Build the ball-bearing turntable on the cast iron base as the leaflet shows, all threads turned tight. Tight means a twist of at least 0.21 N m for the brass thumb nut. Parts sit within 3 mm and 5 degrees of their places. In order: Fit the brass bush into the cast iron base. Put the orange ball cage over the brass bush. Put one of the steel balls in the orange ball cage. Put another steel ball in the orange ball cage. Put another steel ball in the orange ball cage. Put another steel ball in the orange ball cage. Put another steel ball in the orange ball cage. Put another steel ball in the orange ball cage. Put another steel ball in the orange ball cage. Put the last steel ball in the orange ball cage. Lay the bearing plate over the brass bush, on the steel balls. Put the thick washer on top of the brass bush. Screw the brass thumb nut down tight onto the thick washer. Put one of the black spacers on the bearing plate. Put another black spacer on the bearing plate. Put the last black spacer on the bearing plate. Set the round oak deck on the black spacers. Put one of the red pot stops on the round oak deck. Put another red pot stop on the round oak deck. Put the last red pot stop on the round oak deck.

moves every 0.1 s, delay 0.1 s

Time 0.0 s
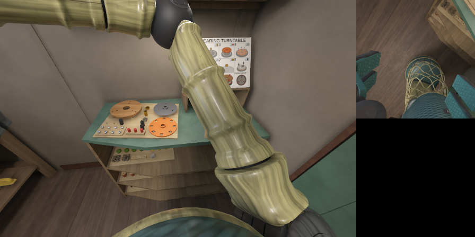C539 R392548287500600500588500547112e494503350

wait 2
R500501500e500498501
Re499495502
Re499493503
Re499491504
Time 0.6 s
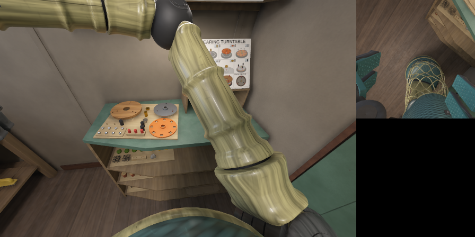C539 R392550287500600500588500547112e494504350

Re498490505
Re498489505
Re498488504
Re498488504
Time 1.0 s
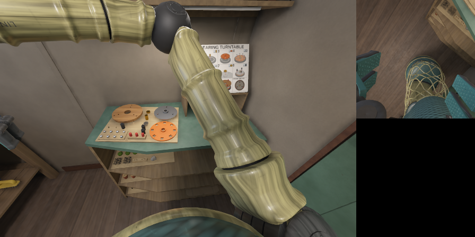C539 R392558287500600500588500547112e494507352

Re498488504
Re498488504
Re498489504
R500499499e498491503
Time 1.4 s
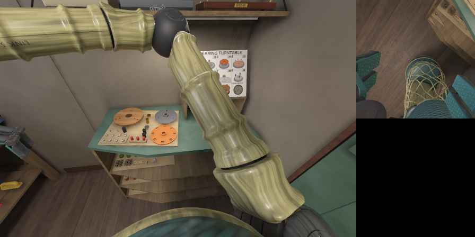C539 R392566287500600500588500547112e493510354

Re498493502
Re499495502
hold
hold
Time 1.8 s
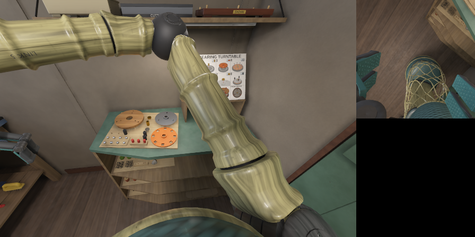C539 R392571287500600500588500547112e492512355

hold
hold
hold
B499500501
B494500511
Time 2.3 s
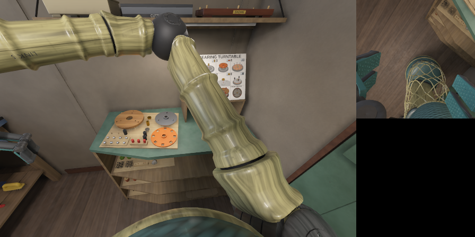C539 R392571287500600500588500547112e492511355

B487500526
R499499497 B482499536
B483499534
B490500519
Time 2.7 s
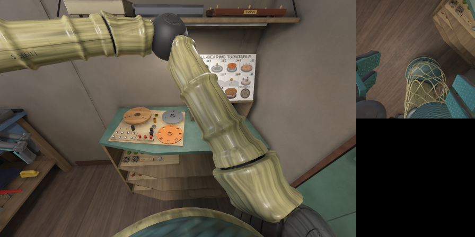C539 R392570287500600500588500547112e494512356

hold
hold
R501500501
hold
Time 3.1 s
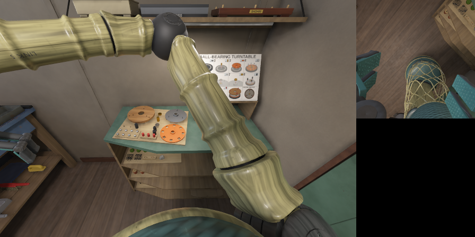C539 R392570287500600500588500547112e492511354

hold
hold
hold
hold
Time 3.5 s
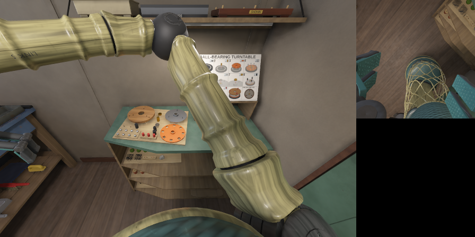C539 R392570287500600500588500547112e492511355

hold
R500501501
R499503503501501501500
R497505505502502501500
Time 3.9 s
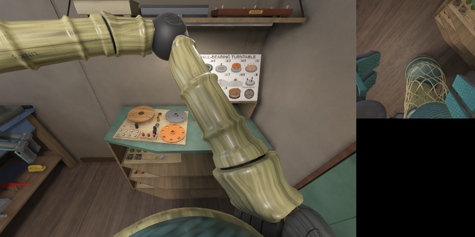C539 R392571288500600501588500547112e492512355

R495508509503502502500e502495498
R493512513504503503500e504493497
R493515518505504504500e505492497
R492517521506504504500e505492497
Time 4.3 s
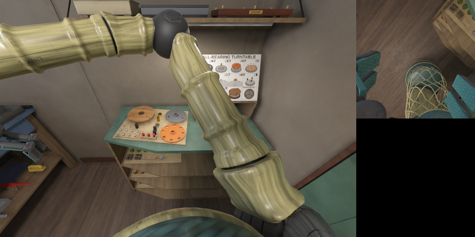C539 R389575292497600505590501543112e493510354

R491519526507504505500e506490496
R491521531508504506500e507489495
R492521536509504507500e508488495
R494521540510504507500e509486494
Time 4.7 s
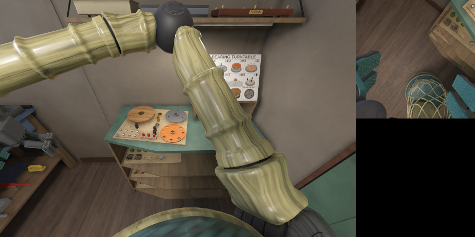C539 R385584305490598516593503537112e495506353

R495521545511504507500e510484493
R497521550512504508500e511484492
R500520554512503508500e513483492
R504517557512502508500e514482491
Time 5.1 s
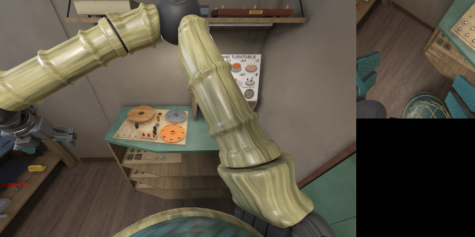C539 R383594325481593533594508533112e499500350

R508515560512501508500e515481490
R511513562512500508500e515482490
R513511563511499508500e514482490
R512509565510499509500e513484490
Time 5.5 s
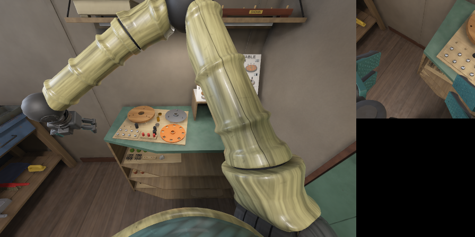C539 R386600352471583547593513534112e505493347

R509507564508498512500e511487491
R504505559504497513500e507490493
R500504553501496513500e503493495
R498505546499495513500e500497497
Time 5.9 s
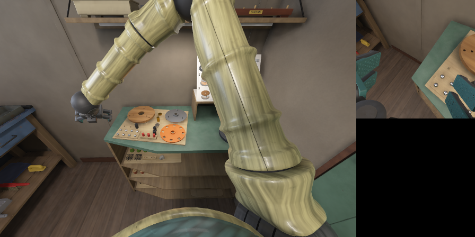C539 R389604379455573552588526539112e510488343

R499506539497494511500e499500498
R502507535494494508500e498501500
R507510530492494505500e498502501
R513512527492494503500e498502501
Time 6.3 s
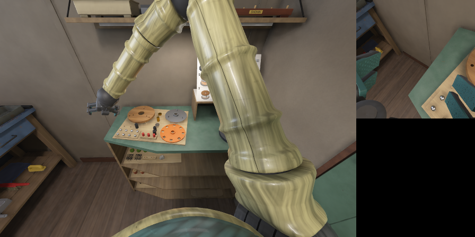C539 R389607395441569543580541544112e509487342

R520514525491494500500e497502500
R526515523490495496500
R532516522489496493500e496501500
R537516520489497491500e497501500
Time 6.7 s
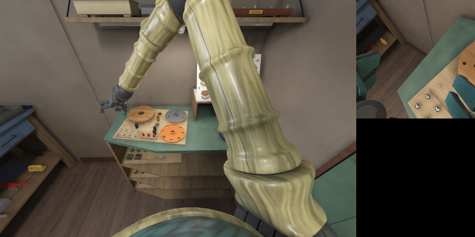C539 R399613406440575528578546544112e508488343

R542515519489499489500e496500499
R546513518490501487500e495500497
R548511517491502486500e494500497
R549509516491503485500e493500497
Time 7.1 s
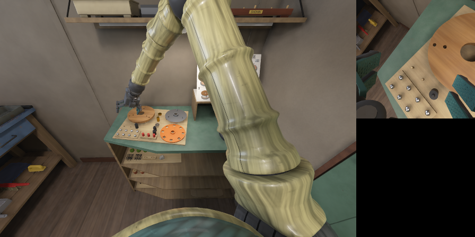C539 R418620414454588514584538537112e508488343

R548507515492503485500e494500498
R547505514493504485500e494501498
R545502513494505485500e494501498
R542499511495505486500e495500498
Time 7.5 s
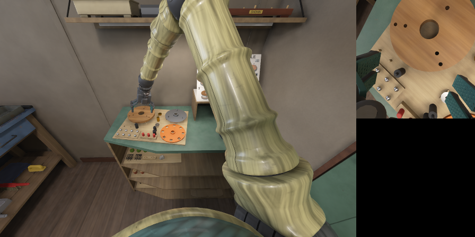C539 R439623421474596506593523529112e507489343

R538498510496505487500e495500498
R533498508497505489500e495501498
R527497506498504491500e496501498
R522497505498503492500e496500499
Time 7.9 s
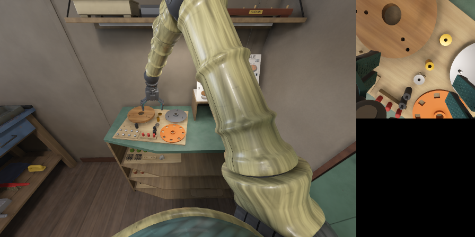C539 R456622426492600501598508521112e506489343

R516497503499503494500e496500499
R511498502499502496500e497501499
R505499501e498501500
R501499501500500499500e499500500
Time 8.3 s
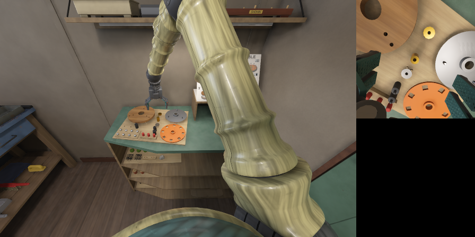C539 R462620427499600500599501517112e505489342

R499500500
hold
hold
hold
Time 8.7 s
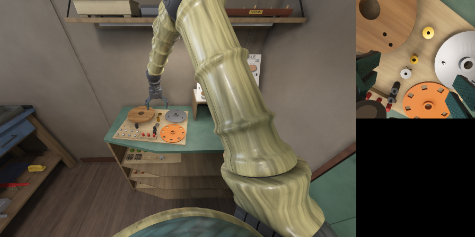C539 R462621427500600500599500517112e505489343

R499510500500500500460
R499520501500500500460
R499525502500500500460
R499524501501500500460
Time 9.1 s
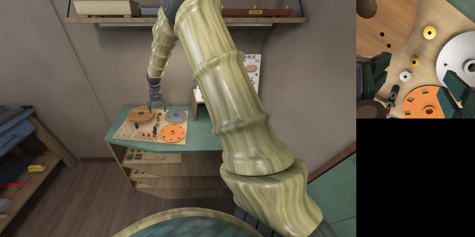C539 R462626428500600500599500517075e504491344

R500521499501500500464
R500517499
R500510500
hold
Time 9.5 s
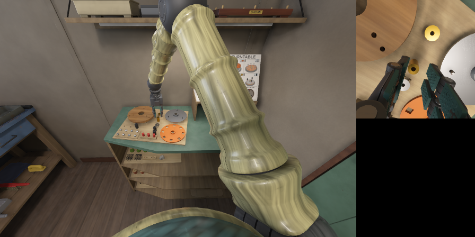C539 R462635428500600500599500517033e502496348

hold
hold
hold
R498508500
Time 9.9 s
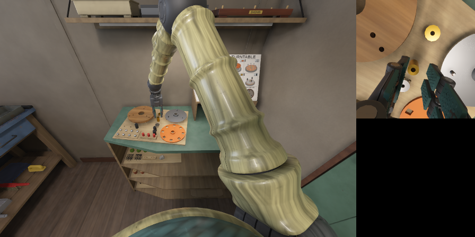C539 R462635428500600500599500517033e502496348

R496515499
R497516499
R499513500
R500507500
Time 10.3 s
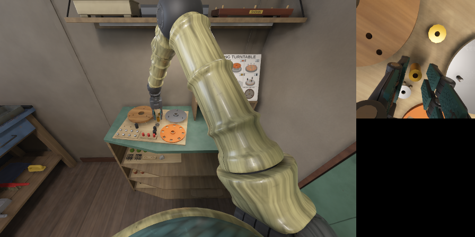C539 R461641428500600500599500517033e500499350

R500502500
hold
R500499499500500500467
hold
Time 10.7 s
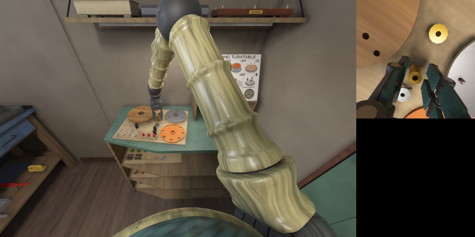C539 R461642428500600500599500517033e500501351

hold
hold
hold
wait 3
R500493500
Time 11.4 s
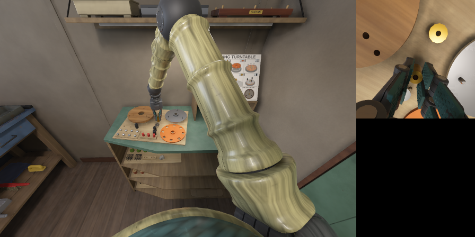C539 R461642428500600500599500517017e500500351

R500486500
R504480498
R509478495
R517479492
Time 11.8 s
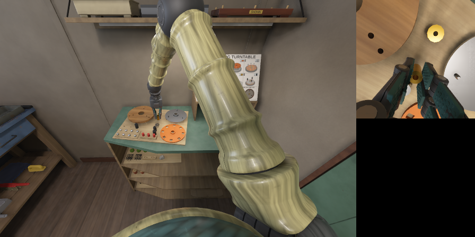C539 R462637427500600500599500517017e501497349

R526483488
R536486485
R543488482
R547491480
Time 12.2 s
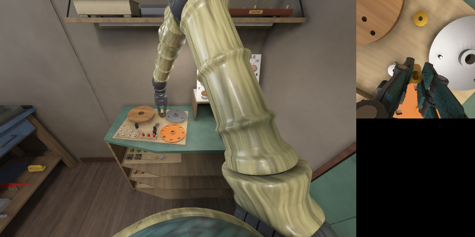C539 R473630423500600501599500517017e509488344

R548493480
R549494481
R550495482
R551495483
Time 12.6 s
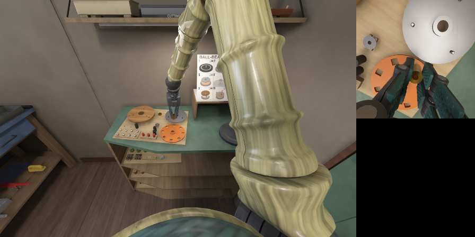C539 R494626415499600501599501517017e523480339

R551494484
R550494485
R551494486
R551494488
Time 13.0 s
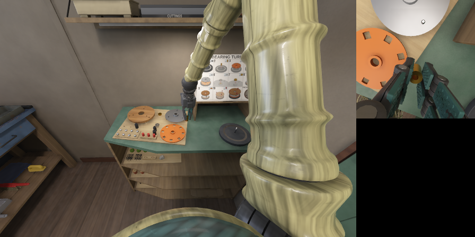C539 R516624408499600501599501517017e538474334

R552495489
R553495489
R553494490
R552494492
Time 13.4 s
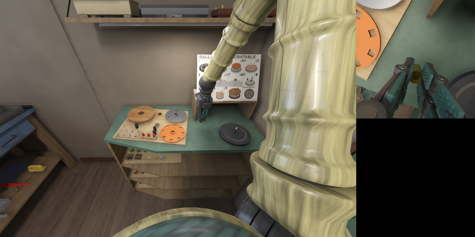C539 R539622403499600500599501517017e554470329

R552494493
R552494494
R553494495e533500488
R552495496e532502489
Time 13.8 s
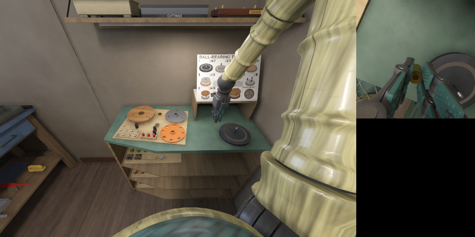C539 R562619400499600500599501517017e569469324

R550496497e529503490
R544498498e524503493
R537499498
R529502498e506502501
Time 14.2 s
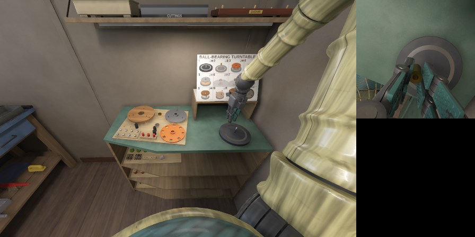C539 R583618398499600500599501517017e583470319

R521505499500499499500e496502506
R512508500
R505509500500500499500
R502506499
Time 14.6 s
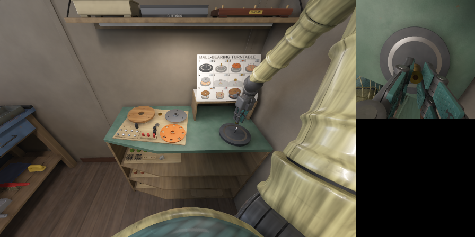C539 R593621398500600500598500518017e585471320

R500502499
hold
hold
hold
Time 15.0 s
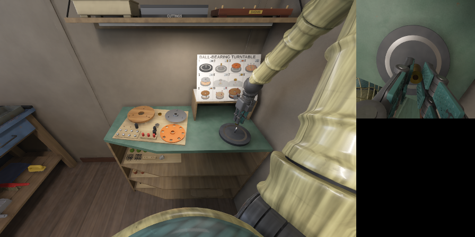C539 R594622398500600500598500517017e585472322

hold
R499500498
R499501496
R500501495
R500501495
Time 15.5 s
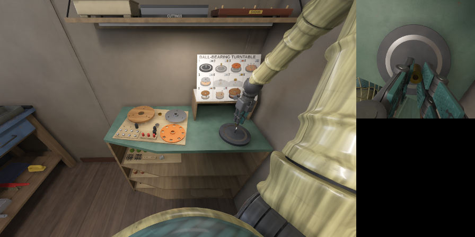C539 R594623397500600500598500517017e585472322

R500502495
R500502495
R500502495
R499503496
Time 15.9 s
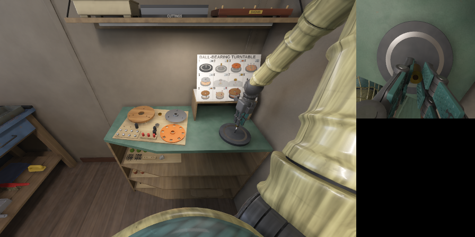C539 R594624395500600500598500517017e585472321

R499505498
R500505500
R500505500
R500505500
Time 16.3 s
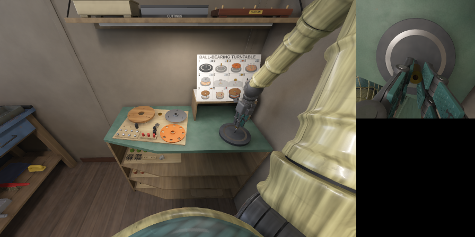C539 R594626394500600500598500517017e585473322

R499505499
R499505499
R499505499
R500505500
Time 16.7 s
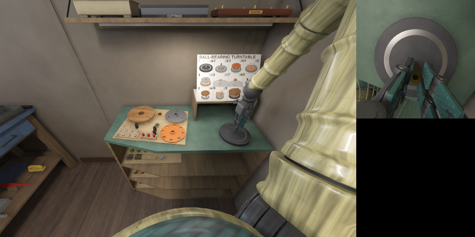C539 R594629394500600500598500517017e586474324

R500505500
hold
hold
R499499499
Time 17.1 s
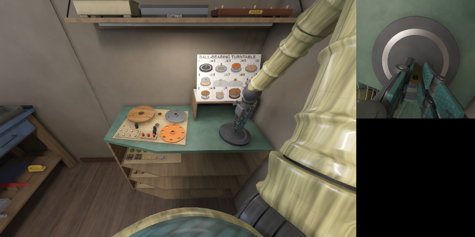C539 R594631394500600500598500517017e586475326

hold
hold
hold
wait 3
R499504500
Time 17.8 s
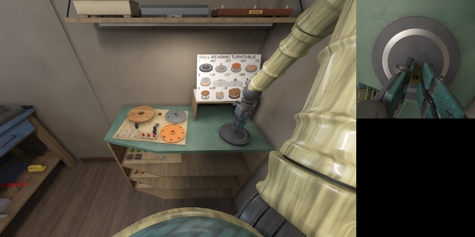C539 R594631394500600500598500517017e586475326

R499509500
R500513500
R500513499
R500511499
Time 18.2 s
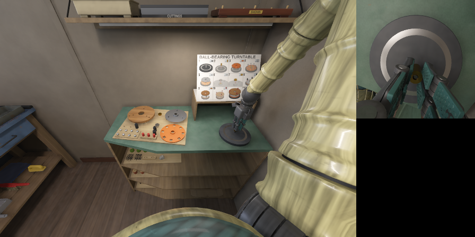C539 R594635394500600500598500517017e586477328

R499507499500500500513
R499503499
hold
hold
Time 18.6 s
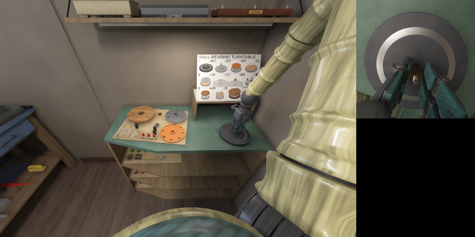C539 R594638394500600500598500518030e586479331

hold
hold
R500493500
R500485500
R499479500
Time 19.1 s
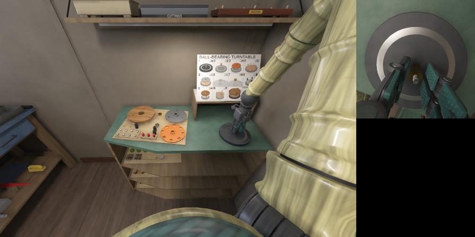C539 R594637394500600500598500517030e586478330

R498477500
R495479500
R490483500500500500503
R482488500
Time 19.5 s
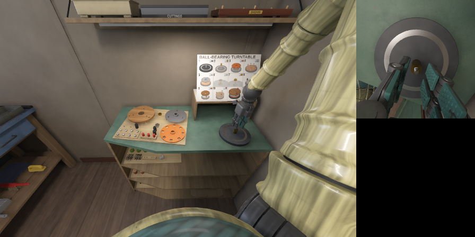C539 R593628394500600500598500517030e585474324

R472492500500500500506
R461497501
R454500501500500500504
R450503501
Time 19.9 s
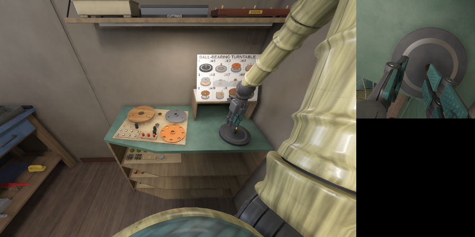C539 R581625394500600500598500517036e576470324

R449505501500500500504
R448506501
R447507500500500501503
R448506501
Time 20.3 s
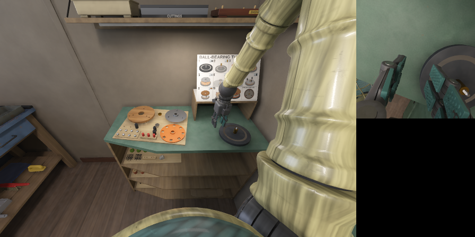C539 R559627395501600500598499517044e561470328

R448506501
R448506501
R447506502
R448506502
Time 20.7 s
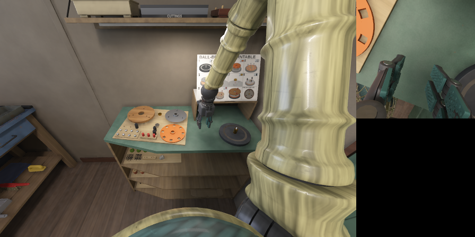C539 R537630395501600500598499517047e545471331

R448506501
R448506501
R449506501
R454507501
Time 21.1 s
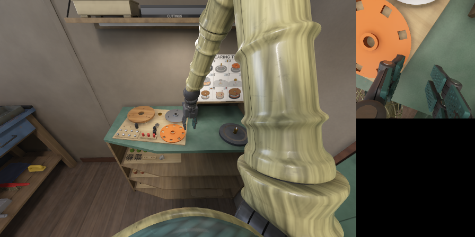C539 R514633395501600500598499517047e529474333

R459508501
R467508502
R474509501
R483510501
